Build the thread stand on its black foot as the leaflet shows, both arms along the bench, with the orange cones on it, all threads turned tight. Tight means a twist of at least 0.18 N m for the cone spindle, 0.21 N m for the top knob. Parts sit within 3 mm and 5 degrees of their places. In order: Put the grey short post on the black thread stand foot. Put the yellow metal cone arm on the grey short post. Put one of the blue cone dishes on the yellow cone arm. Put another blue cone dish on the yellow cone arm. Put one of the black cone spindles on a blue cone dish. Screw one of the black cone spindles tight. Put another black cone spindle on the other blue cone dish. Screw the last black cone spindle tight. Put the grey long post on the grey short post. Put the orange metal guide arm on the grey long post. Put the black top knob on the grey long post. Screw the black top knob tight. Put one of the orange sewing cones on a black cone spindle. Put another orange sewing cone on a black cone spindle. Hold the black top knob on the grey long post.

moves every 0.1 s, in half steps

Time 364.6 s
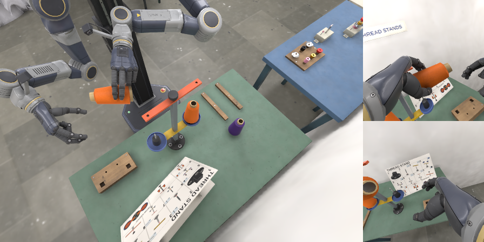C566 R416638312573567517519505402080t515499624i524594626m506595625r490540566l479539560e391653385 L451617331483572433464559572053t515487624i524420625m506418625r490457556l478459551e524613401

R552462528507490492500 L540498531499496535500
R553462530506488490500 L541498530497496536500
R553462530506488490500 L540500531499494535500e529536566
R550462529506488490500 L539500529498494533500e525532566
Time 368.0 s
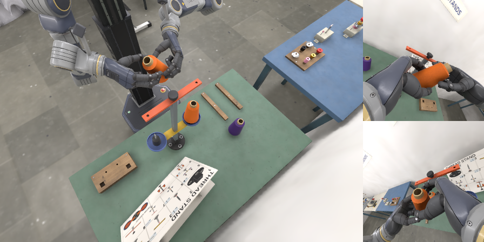C566 R477608348576533555555512417059t515510624i524585626m506583625r490540566l479539560e393652376 L482616353441526423421500561053t515487624i524420625m507418626r490457556l478459551e533634466

Rt500510500i500490500m500488500
Rt500510500i500489500m500488500
Rt500501500m500499500
Rt501512498i499496499m500493498r500500499l500500499
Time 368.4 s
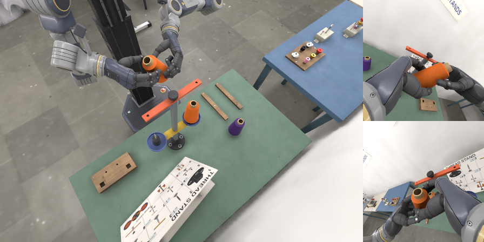C566 R478608348576533555555512417048t515513625i524576626m506577626r490540566l479539560e393652376 L482616353441526423421500561053t516487624i524420625m507418626r490457556l478459551e533633466

Rt502528493i498490497m500487495r500500497l501500497
Rt504539488i498483496m500481493
Rt503537489i498483496r500500497l501501497
Rt503539487i498479495m499477492r500500497l501500497
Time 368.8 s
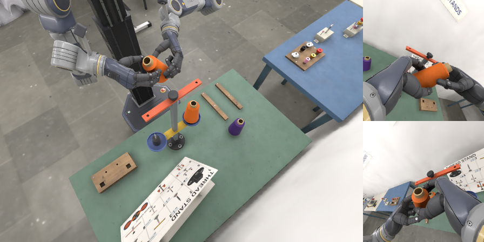C566 R478608348576533556555512417045t515517624i524576625m506577625r490540562l479540556e393652376 L482616353441526423421500561053t516487624i524420625m507418626r490457556l478459551e533633466

Rl500500498
Rr500500497l500500498
hold
Rr500501497l500501498
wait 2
Rr500501498l500501498
hold
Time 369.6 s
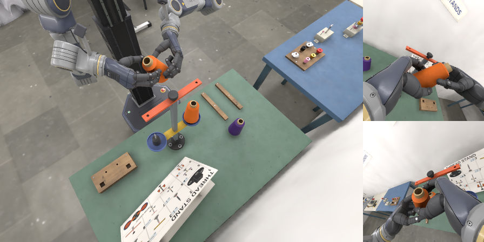C566 R478608348576533556555512417045t515517624i524576625m506577625r490541557l478540552e393652376 L482616353441526423421500561053t516487624i524420625m507418626r490457556l478459551e533633466

R496500500
Rr500502499l500501500
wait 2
Lt501478496i499510499m499512498
Lt501500500i500501500m500501500
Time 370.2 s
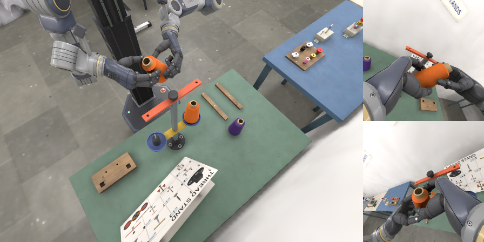C566 R477608348576533556555512417045t515517624i524576625m506577625r490543556l478542551e393652376 L482616353441526423421500561054t516488624i524420625m506418626r490457556l478459551e533633465

Lt500501500i500499500m500499500
Lt500502500i500497500m500497500
Rt501532491i498484497m500480494 Lt500502500i500496500m500496500
Rt501528493i498486497m500482495 Lt500508500i500492500m500493500r500501502l500501501
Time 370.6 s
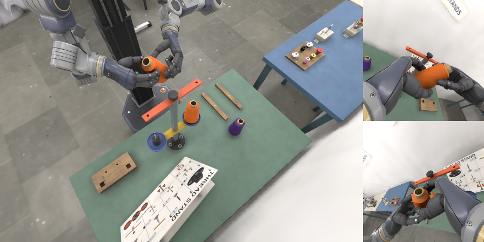C566 R477608347576533555555512417045t514517624i524576625m506577625r490543556l478542551e393652376 L482616353441526423421500561061t516491624i524416626m506414626r490457556l478459551e533633466

Lt500514500i500485500m500486500r500503503l501503503
Li500488500m500489500r500502506l500502505
Rt502532491i499484497m500481494 Lt500506499m500495499r500501504l500501503
Rt503536489i498482496m500479493 Lt500501500i500499500l500500502
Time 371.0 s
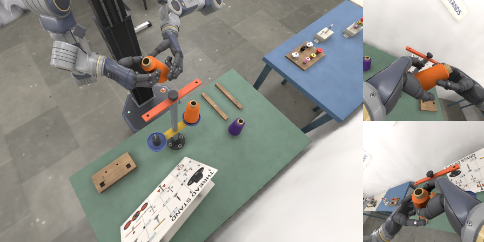C566 R477608348576533555555512417045t514516624i524575625m506577625r490543556l478542551e393652376 L482616353441526423421500561086t516504624i524403626m506403625r490460562l478461555e533633466

Rt504540487i498481496m500477493 Lr500500502l501500502
hold
Lt500499500r500500502
Lr500500502l500500502
Rt503533491i498485497m500481494 Lr500500502
Rt503529493i498487498m500483495 Lr500500502
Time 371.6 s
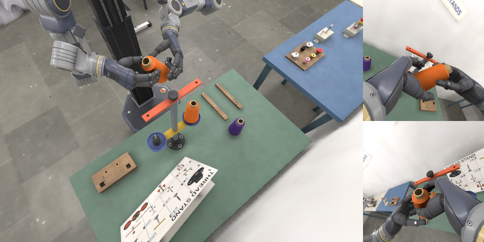C566 R477608348576533555555512417045t514516624i524575625m506577626r490543556l478542551e393652376 L482616353441526423421500561085t516503624i524403626m506403625r490460565l479461559e533634466

L499498503l500500501
hold
L500500504
L501500506
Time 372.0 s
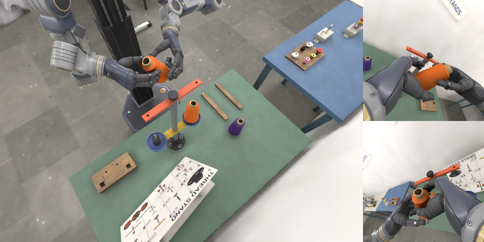C566 R477608348576533555555512417045t514516624i524575626m506577626r490543556l478542551e393652376 L482616353441526423420500561085t516503624i524403626m506403625r490460566l478461559e533633466

L506496511
Rt503531492i499486497m499482495 L511492519
R496500500498498501500t504535490i498484496m499480493 L519490531
R491504496496498502500t505538488i498482496m499478493 L527486540
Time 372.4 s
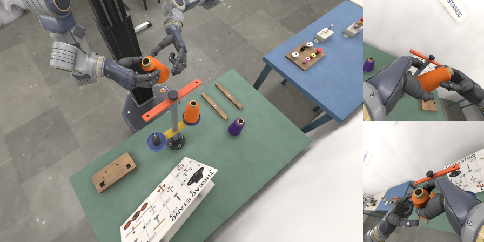C566 R477608347576534556556511418045t514516624i524575625m506576625r490543556l478542551e393652376 L486614358441526423420500561085t516503624i524403626m506403625r490460566l478461559e535630472

R481512486495496503500t505540487i498481495m500477492e489500497 L530488543
R469522473491494505500 L531492540
R459528463488492507500 L533498535
R455534456486490508500t503533491i498486497m499481494 L537506530
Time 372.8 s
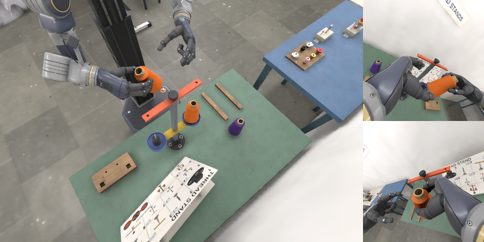C566 R471613342572540557559508419044t515516624i524575625m507576625r490543556l478542551e391652376 L492613365441526423420500561085t516503624i524403626m506403625r490460566l478461560e537620487

R452536454484488509500t502529493i498488498m499483495 L538510527
R449536453482488510500t503531492i498487498 L538510527
R451538452484490509500t503535490i498484497m500481494 L531508524
R452538454484490509500t503531492i499486497m500482495 L520506516
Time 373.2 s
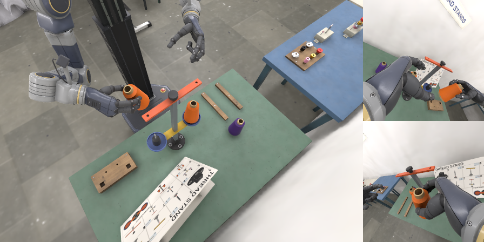C566 R460622331564552557565503424045t515516624i524575626m506576625r490543556l478542551e388651372 L501615371441526423420500561085t516503624i524403626m506403625r490460566l478461560e534611500

R455534459485490510500t503535490i498484496m500480494 L511504508
R463528466489492508500t503539488i498482496m500479493
R477518471491494505500t503537489i498483496
R493510474493496504500t502529493i499487498m500483495
